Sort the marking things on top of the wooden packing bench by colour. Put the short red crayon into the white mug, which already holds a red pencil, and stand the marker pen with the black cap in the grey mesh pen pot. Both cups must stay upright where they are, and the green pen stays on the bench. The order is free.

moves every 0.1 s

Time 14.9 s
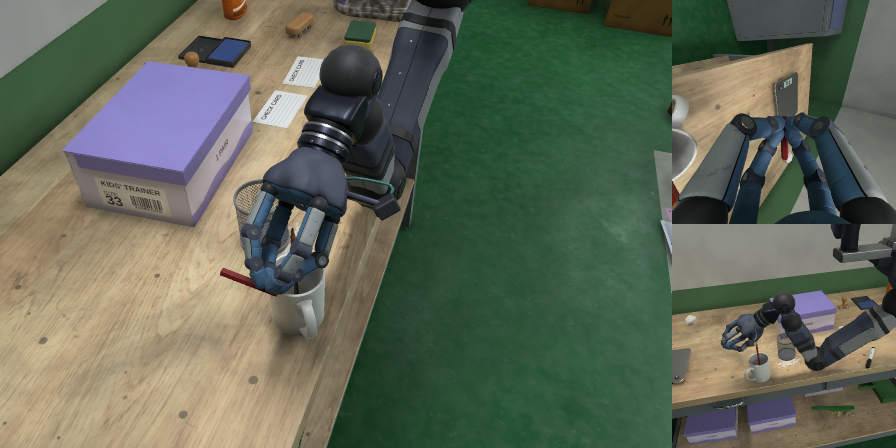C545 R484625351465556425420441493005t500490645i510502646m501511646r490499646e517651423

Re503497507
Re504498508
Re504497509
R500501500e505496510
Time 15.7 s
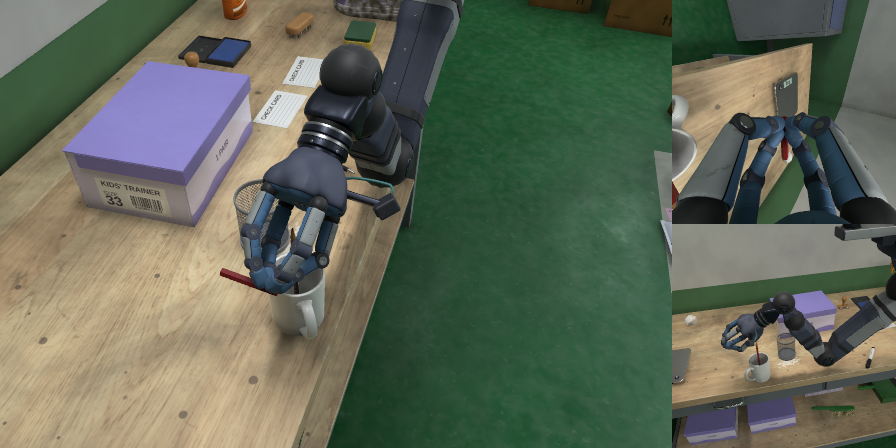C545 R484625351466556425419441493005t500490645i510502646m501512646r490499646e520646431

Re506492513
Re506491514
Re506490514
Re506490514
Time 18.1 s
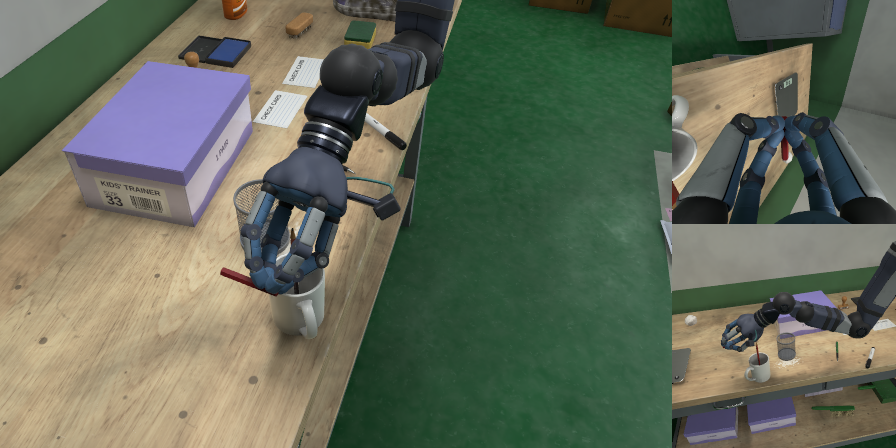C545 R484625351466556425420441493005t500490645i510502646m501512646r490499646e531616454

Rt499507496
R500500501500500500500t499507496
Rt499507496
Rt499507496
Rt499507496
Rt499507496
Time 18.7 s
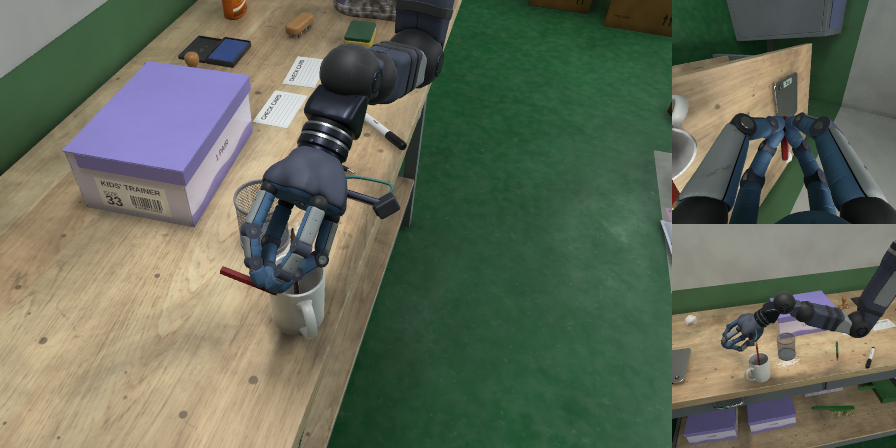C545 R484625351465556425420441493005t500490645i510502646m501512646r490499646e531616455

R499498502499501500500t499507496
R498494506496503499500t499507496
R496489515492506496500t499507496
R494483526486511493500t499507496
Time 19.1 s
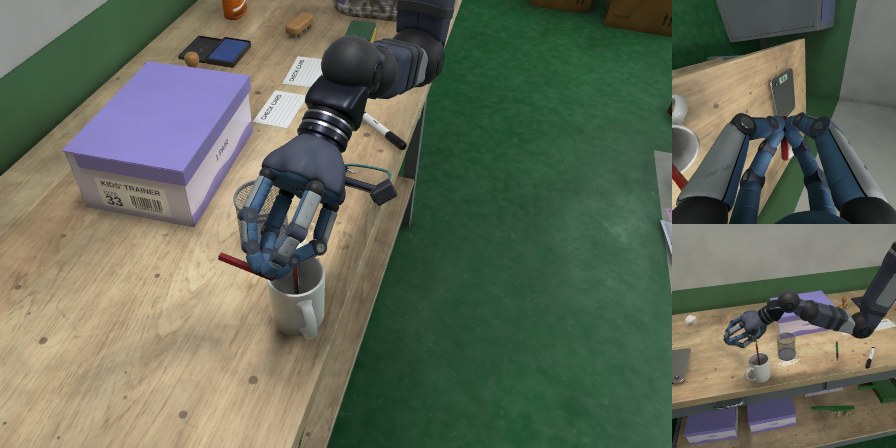C545 R482621356463551423417444503005t500490645i510502646m501512646r490499646e532617458

R495482537480515488500t499507496
R499486546475518483500t499507496i485493491
R503493548472518479500t499507496
R508502546470517476500t499507496
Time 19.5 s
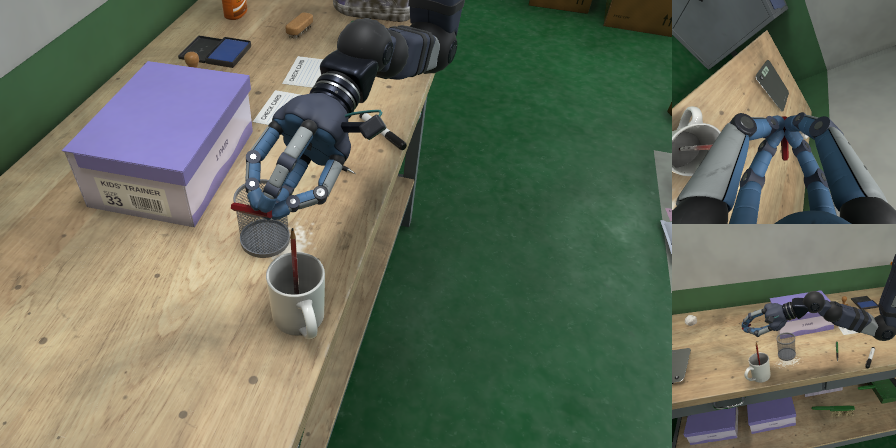C545 R482616372455536418412470536005t500490645i510502646m501512646r490499646e540621476

R511510539470515474500t499507496
R513517532470512472500t499507496
R514521522470509471500t499507496
R515525514472506471500t499507496
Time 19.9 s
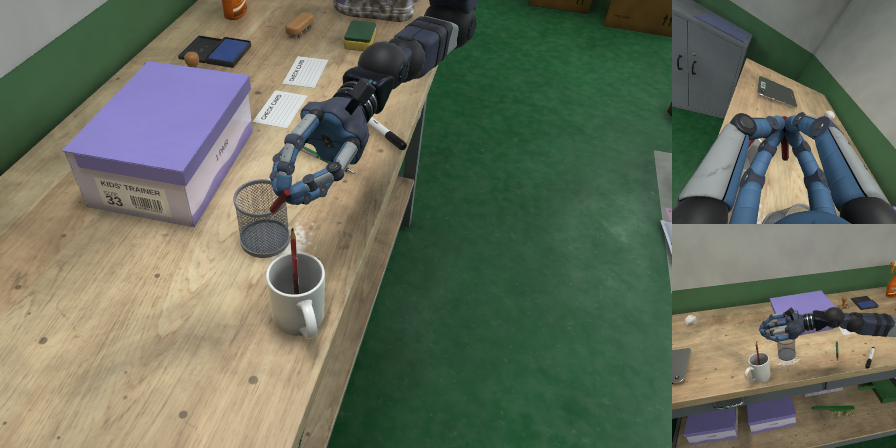C545 R488623386450517415421533552005t500490645i510502646m501512646r490500646e552621496

R513525506476504473500t499507496
R510522500480502477500t499507496
R507516496485501483500t499507496
R505511496491500489500t499507496
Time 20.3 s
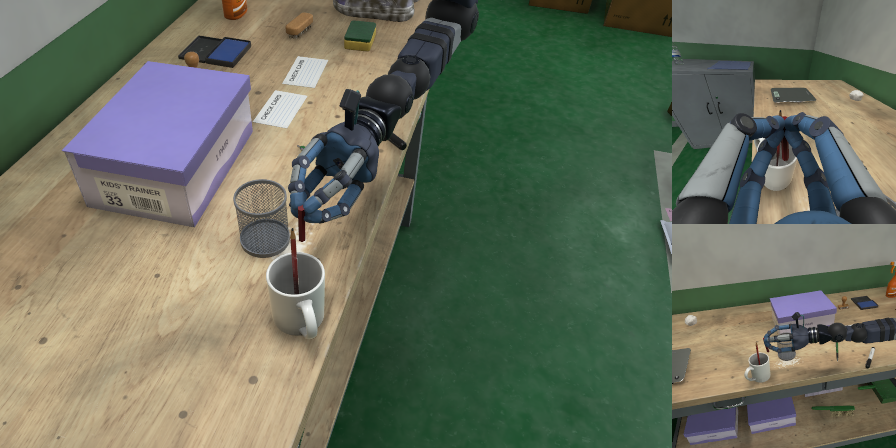C545 R491631386452510413437565542005t500490645i510502646m501512646r490500646e553620500

R503506497495499494500t499507496
Rt499507496
Rt499507496
Rt499507496
Rt499507496i485494490
Rt499507496
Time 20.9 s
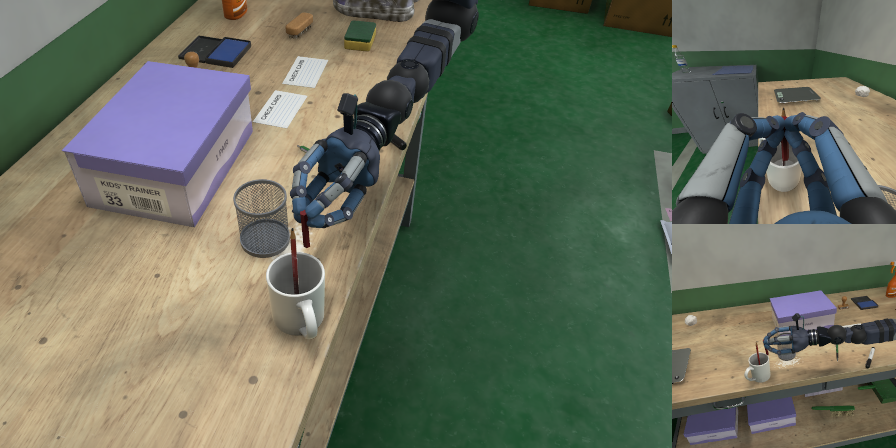C545 R492632386453509412440570539005t500490645i510502646m501512646r490500646e553620500

Rt499507496
Rt499507496
Rt499507496
R500501499t499507496
R499503496t499507497
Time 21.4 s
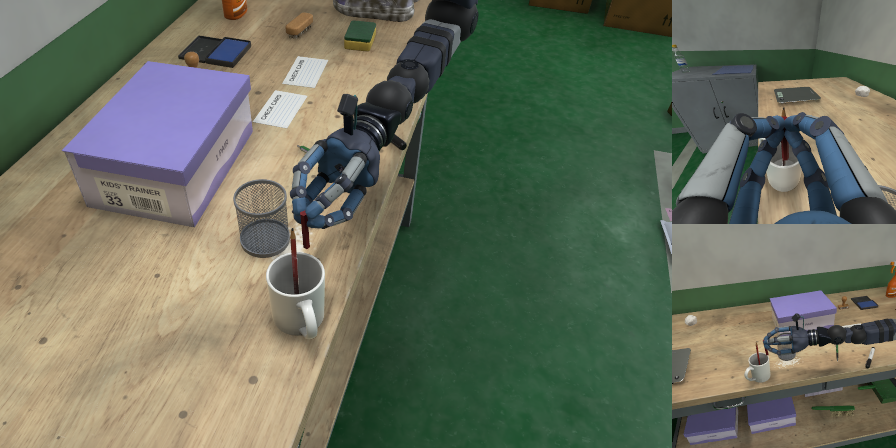C545 R492633385453509412440570539005t500490645i510502646m501512646r490500646e553620500

R498507494t499506497
R496511492499500500500t499506496
R497516493t499507496
R498519497t499507496
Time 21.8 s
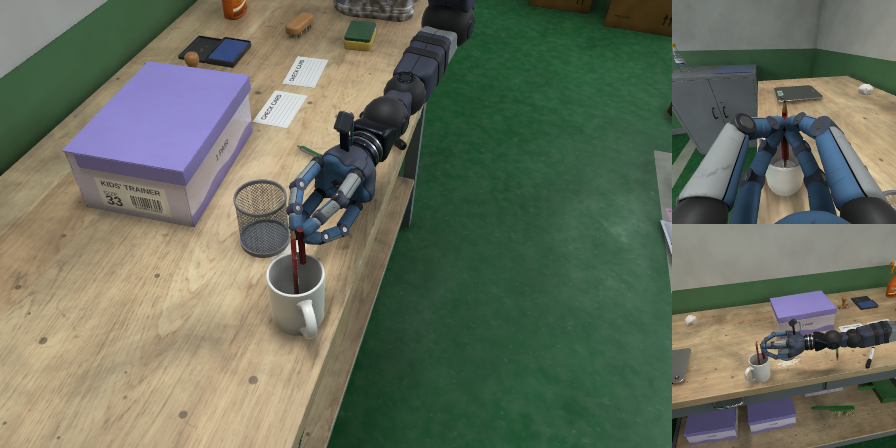C545 R491637383453508412440571538005t500490645i510502646m501512646r490500646e551621496

R500518500t499507497
R500515500t499507497
R500511500t499507497
R500507500t499506496
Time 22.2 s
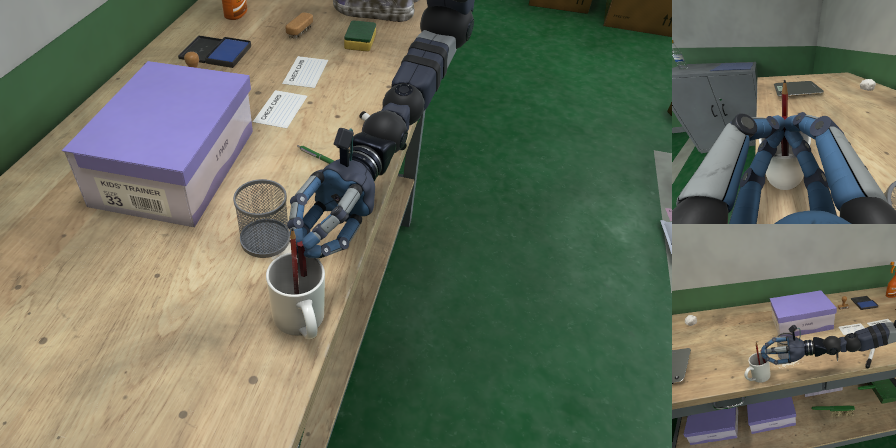C545 R491644383453508412440571538005t500490645i510502646m501512646r490500646e550621495

R500504500t499503498i492497496m497493497r507503497
Rt500499500i499500500m500499500r501500500
Ri501500500m500501500r499500500
hold
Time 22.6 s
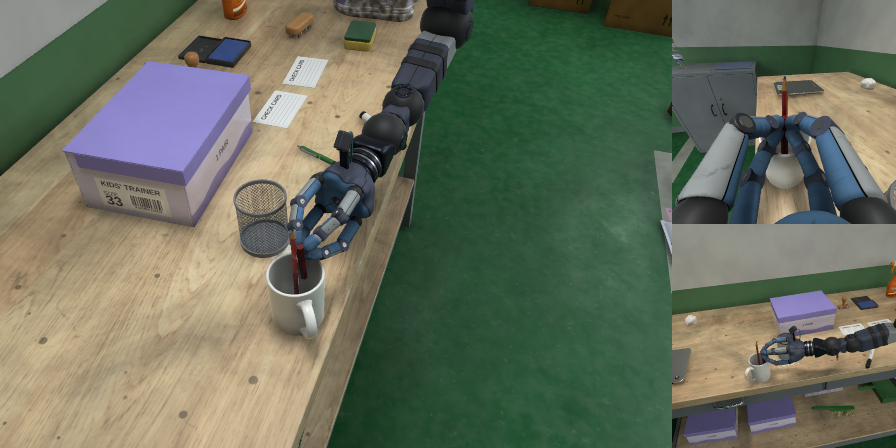C545 R491644383453508412440571538007t500489645i511502647m501512647r489499647e550621495

Rt500499500i501500500m500501500r499501500
Ri501500500m500502500r498500500
Rt500495500i504500500m500504500r495500500
Rt500496500i505500500r495500500
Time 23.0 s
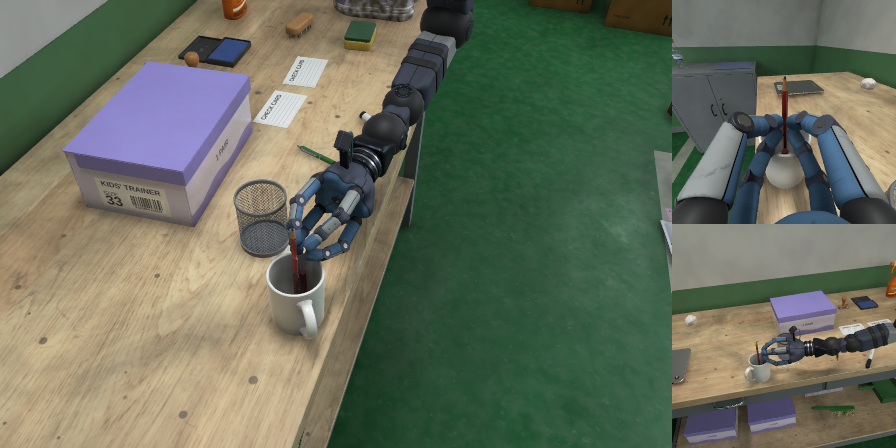C545 R491644383453508412440571538011t500487645i512502646m501514646r487499646e550621495

Rt500496501i505499500m499503500
Ri503498500
Rt500498501
Ri501499500r499501500
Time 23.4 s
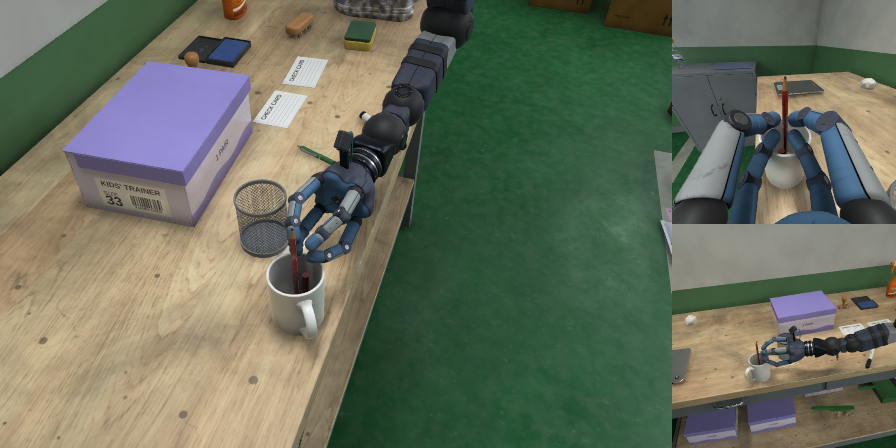C545 R491644383453508412440571538018t500483646i517500646m500517646r483499647e550621495

hold
hold
hold
hold
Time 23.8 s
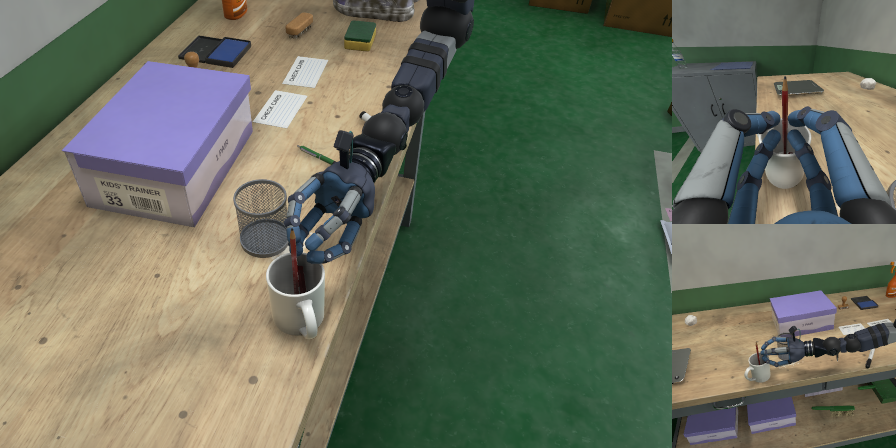C545 R491644383453508412440571538019t500483647i517500646m500517646r483500647e550621495

hold
hold
R502496505500500499500t500499500i501500500m500502500r499500500
R505493511500501497500t500495500i505500500m500505500r495500500
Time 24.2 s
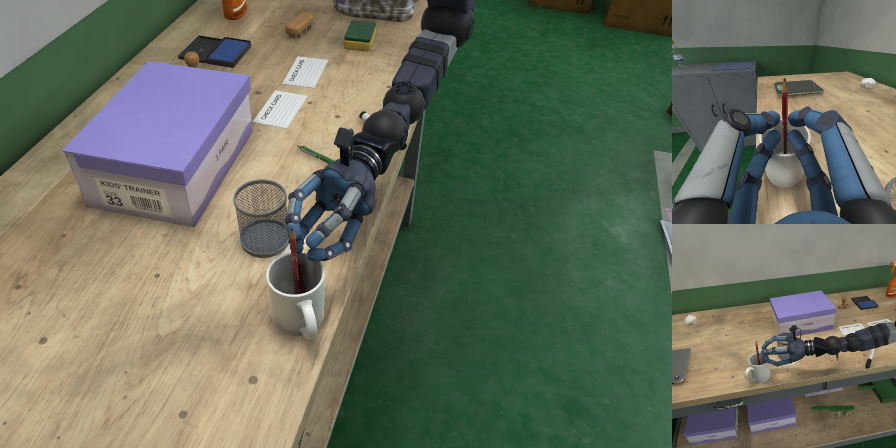C545 R491643384453508412441571538020t500482647i518500646m500518646r482500647e551621496

R509492523502502491500t500492500i508500500m500508500r492500500
R511491532504504483500t500489500i511500500m500511500r489500500
R510496542506507475500t500489500i512500500m500512500r488500500
R508501545508511470500t500489500i512500500m500512500r488500500
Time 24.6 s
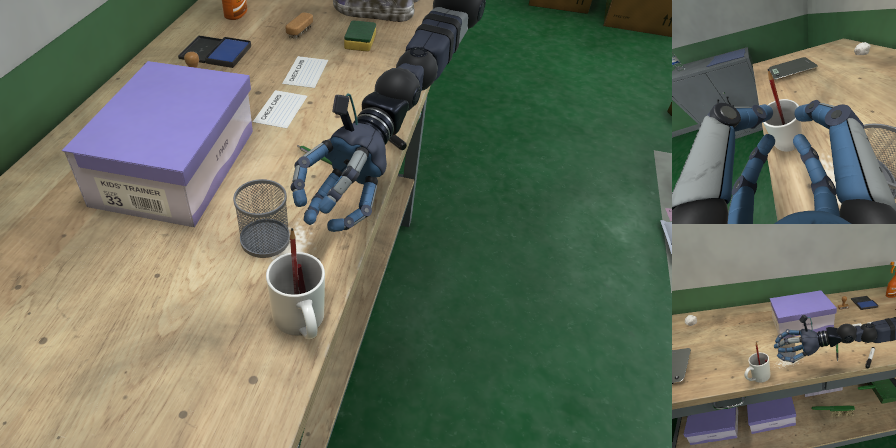C545 R496642399452528417467581547044t500470647i530500646m500530646r470500646e557618507

R506506547511514469500t500489500i512500500m500512500r488500500
R505508547513515471500t500491500i510500500m500510500r490500500
R502510548516515475500
R501511549519514479500
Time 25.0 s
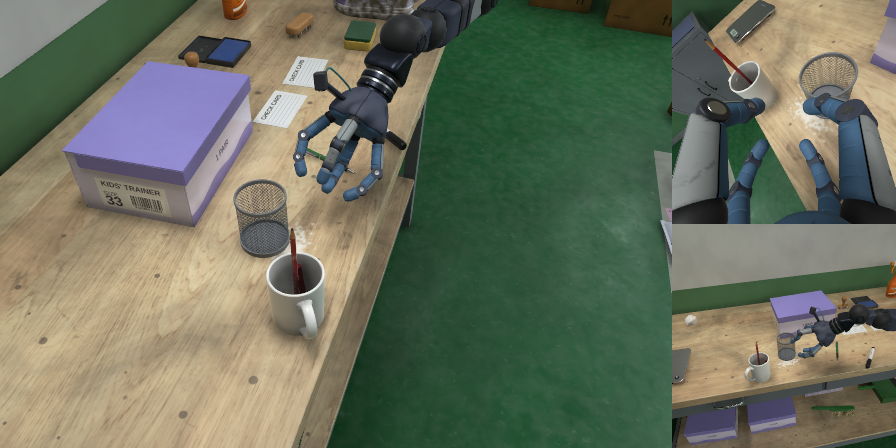C545 R498646420454563437511574566065t500459647i540500646m500540646r460500647e565614514

R500511547519513482500e511500490
R500510545517512485500e512501483
R500509546516515484500
R501510551515520481500
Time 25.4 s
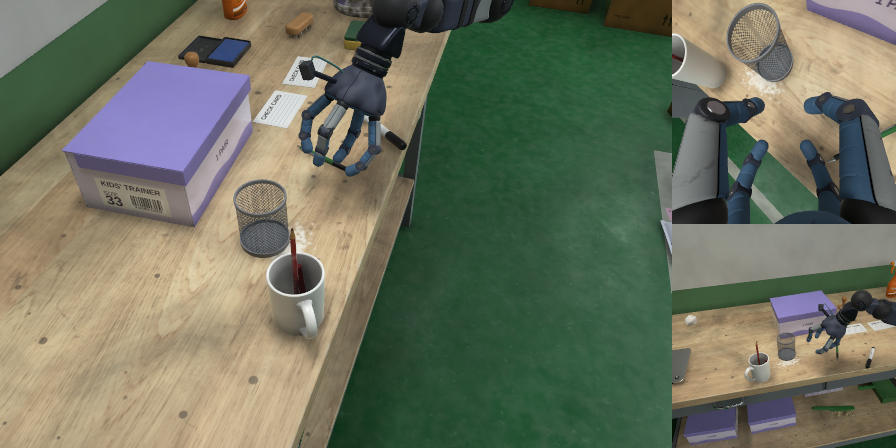C545 R499651441462585464542551576066t500459647i541500646m500541646r459500647e570614509

R502510555513525480500
R504509557512528480500
R508508558510530481500
R511507557508531483500
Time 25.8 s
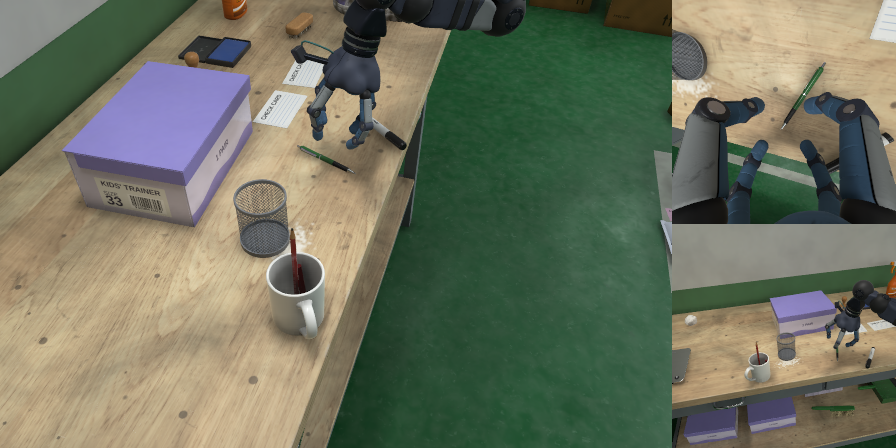C545 R502655465479597489580523555066t500459647i541500646m500541646r459500646e573615499

R515507555506532485500
R517507551504533487500
R520508547503532489500
R522509542502531492500
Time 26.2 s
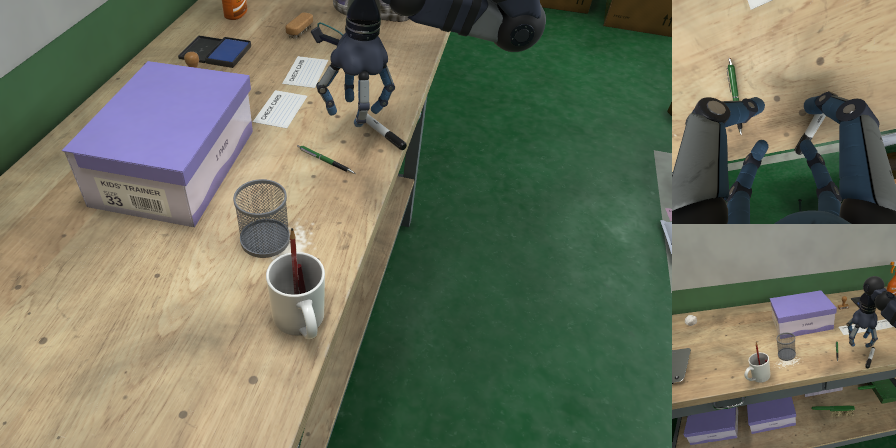C545 R510657484493600498598507518066t500459647i541500646m500541646r459500646e578615484

R521510535501527494500
R517510527501521496500
R511508519501515497500
R508506512501509498500
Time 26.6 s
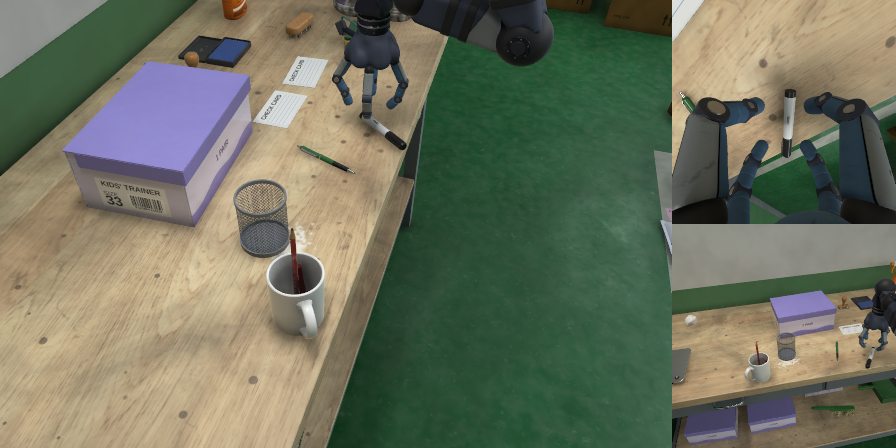C545 R518661496500600499599500484066t500459647i541500646m500541646r459500646e577614470

R504504507501505499500
hold
R500501501
hold
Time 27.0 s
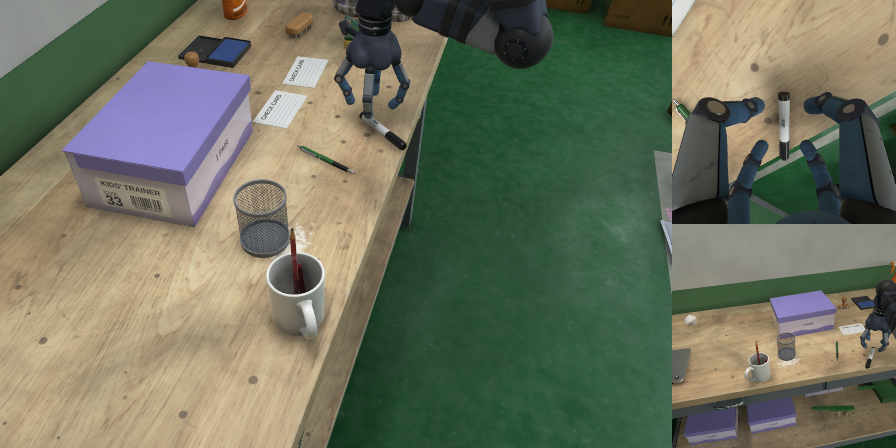C545 R519662497500600500598499482066t500459647i541500646m500541646r459500646e576614467

hold
hold
R500503501t500504500i497500500m500497500r503500500
R500507502t500505500i495500500m500495500r505500500
R499514502500499501500t500505500
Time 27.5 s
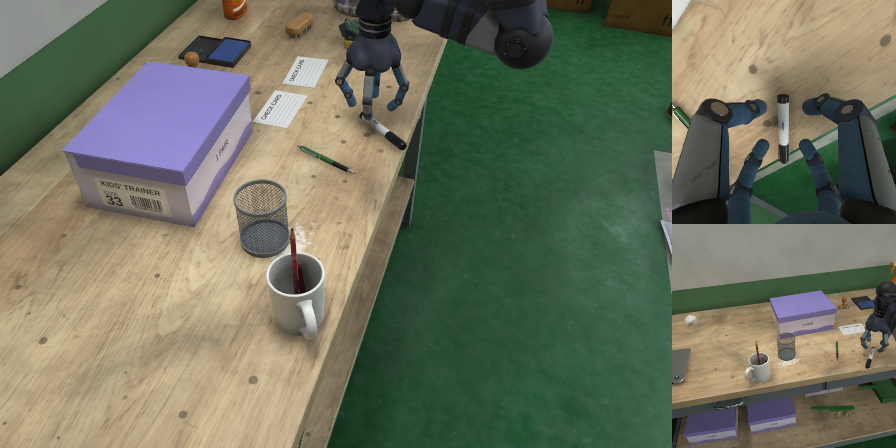C545 R519663498500600500598500481061t500462647i539500646m500539646r461500646e576614467

R499519501t500505500i496500500m500495500r505500500
R500518500t500501500i499500500m500499500r501500500
R500515500t500504499i494500499m500494499r506500499
R500511500t500501500i499500500m500499500r501500500
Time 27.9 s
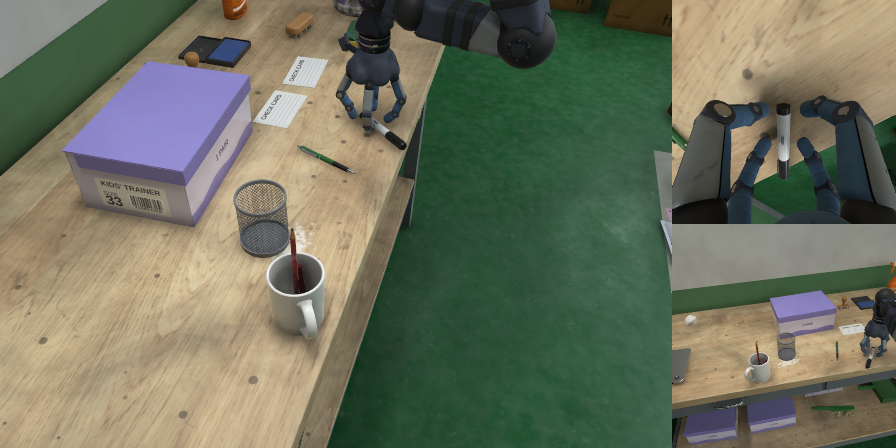C545 R518671498500600500598500482051t500467646i534500646m500534646r466500646e577613466

R500507500i499500500m500499500r501500500
Rt500504499i495500499m500495499r505500499
Rt500499500i499500500m500500501r500500501
Rt500499500
Rt500502501i500500501m500499501r501500501
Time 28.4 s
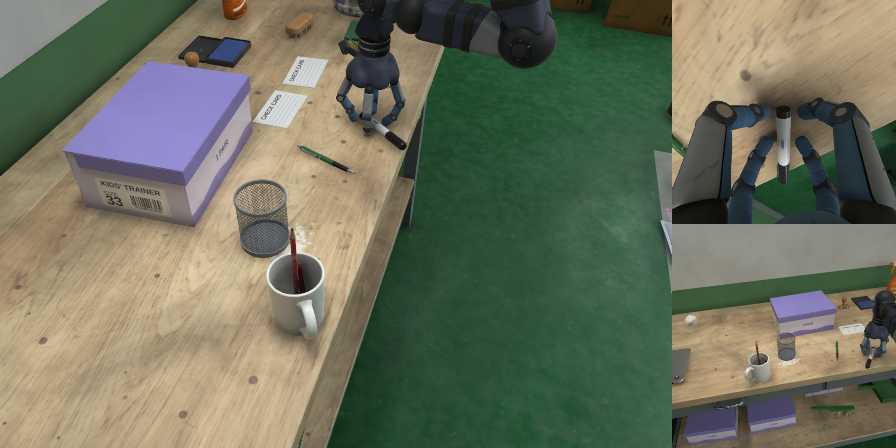C545 R518672498500600500598500482049t500467646i532500646m500533647r468500647e577613466

Ri497500501m500495500r505500500
Rt500505501m500494500r506500500
Rt500505500i495500500m500494500r506500500
Rt500506500i495500500m500495500r506500500
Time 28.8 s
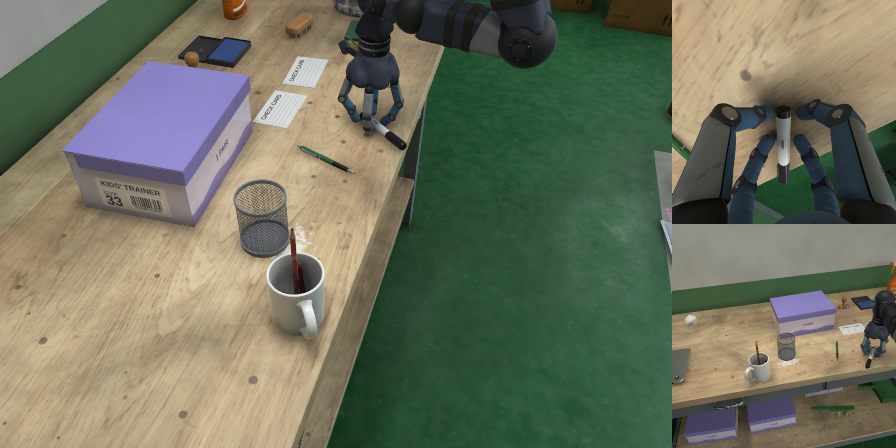C545 R518672498500600500598500482039t500472647i529500647m500528647r473500647e577613466

Rt500506500i495500500m500494500r506500500
Rt500506500i495500500m500494500r506500500
Rt500506500i495500500m500494500r506500500
Rt500506500i495500500m500494500r506500500
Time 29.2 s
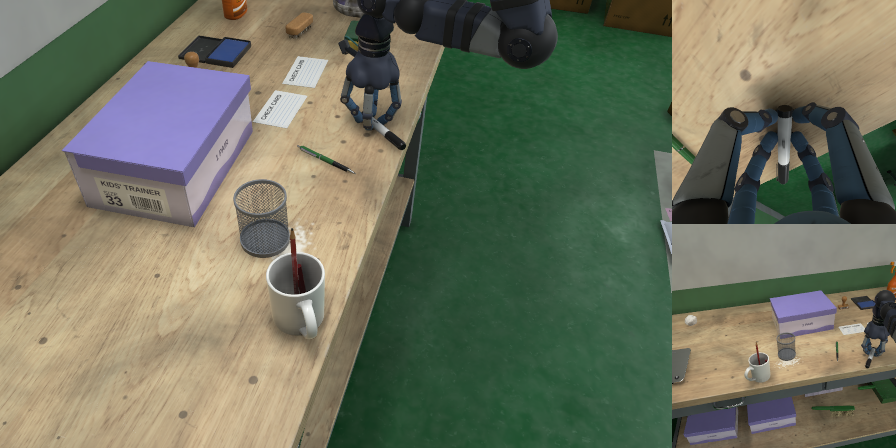C545 R518672498500600500598500482026t500480647i524500647m500522647r479500647e577613466

Rt500501499i494500499m500499499r501500499
Rt500503498i495499498m499494497r505500497
Rt500507496i491499496m499489495r510501495
Rt500510495i488499494m499485493r515501493
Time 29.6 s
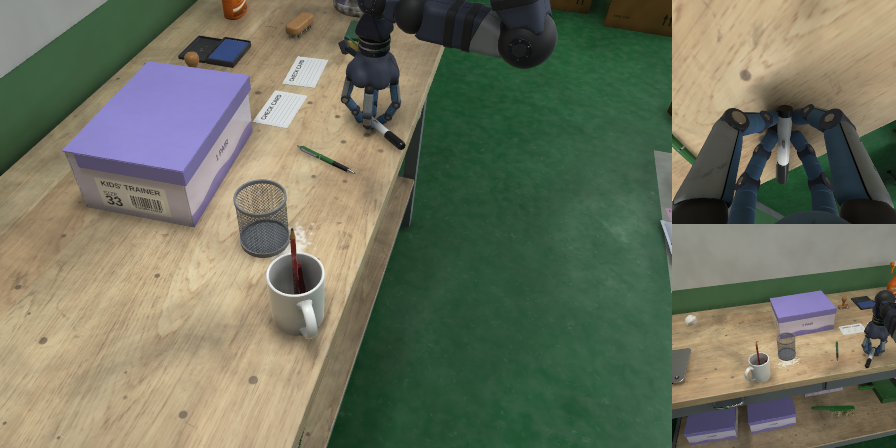C545 R518672498500600500598500482024t500481647i522501647m501521647r480499647e577613466

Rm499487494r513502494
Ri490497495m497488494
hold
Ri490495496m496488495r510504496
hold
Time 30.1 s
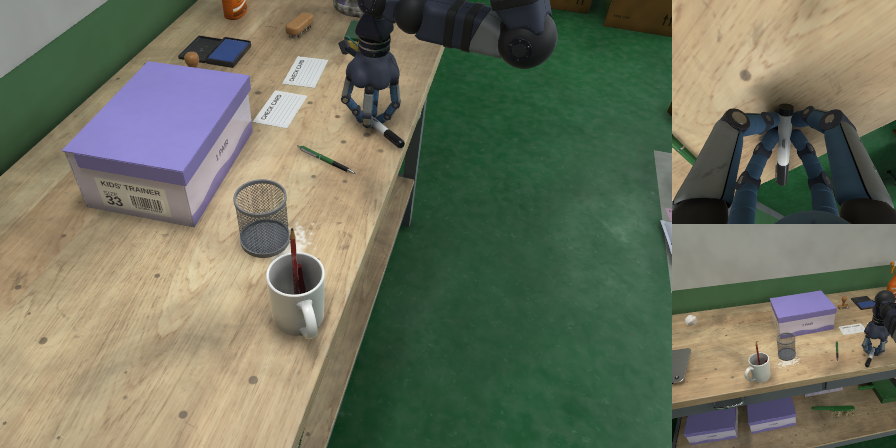C545 R518672498500600500598500482020t500483646i519502645m502518646r483498646e577613466

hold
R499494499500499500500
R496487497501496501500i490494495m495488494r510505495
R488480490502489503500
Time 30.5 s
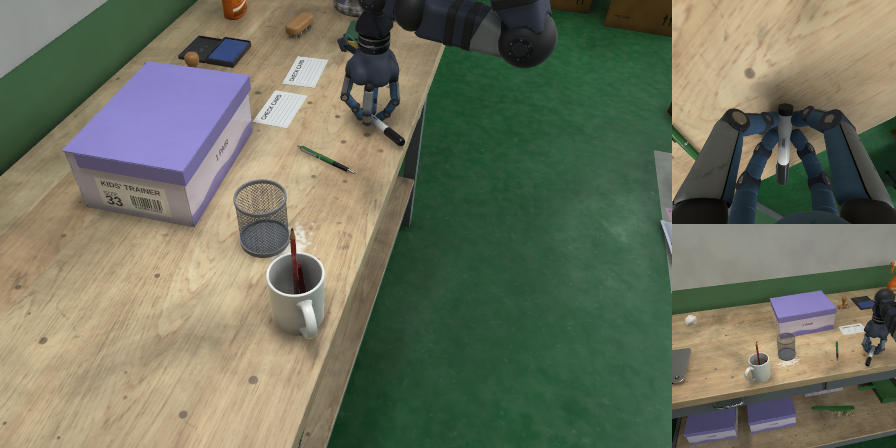C545 R518669498499600501599501485020t500483646i520502646m502518646r483498646e578613467

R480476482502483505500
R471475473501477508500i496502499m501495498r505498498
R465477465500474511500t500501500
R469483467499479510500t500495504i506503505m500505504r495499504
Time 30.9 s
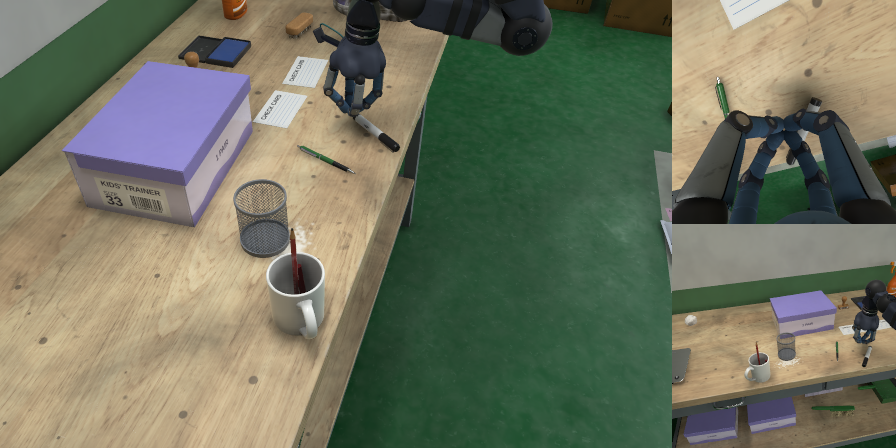C545 R506659487488599502598512516004t500489642i511499642m501509642r491500643e579614481

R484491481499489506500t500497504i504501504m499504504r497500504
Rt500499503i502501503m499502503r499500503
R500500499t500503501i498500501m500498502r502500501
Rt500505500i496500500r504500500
